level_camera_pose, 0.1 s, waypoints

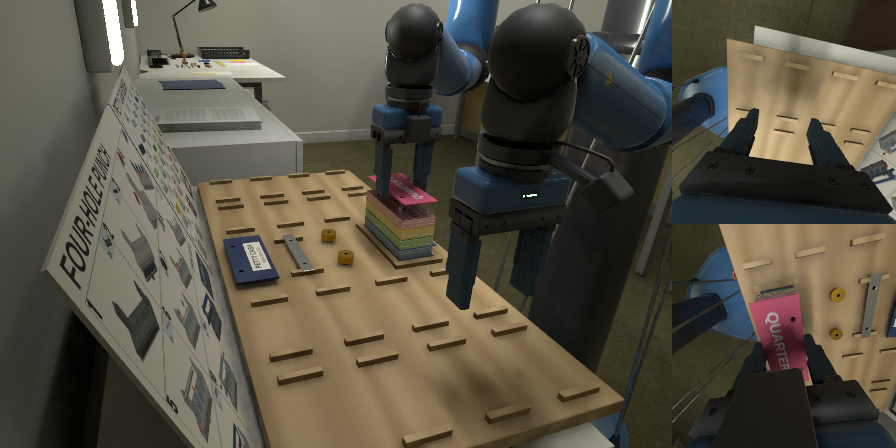R 111 250 714, 1 100 -1, -94 0 -34, 55. L 166 251 416, 0 100 0, -94 0 -34, 68. Base. Camera 372, 1 41 91, 100 -3 0
R528562428501600499406500466055 L541563354500600500406500466068 B500500500

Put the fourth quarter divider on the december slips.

R528563428500600500406500466049 L541563354500600501406500466068
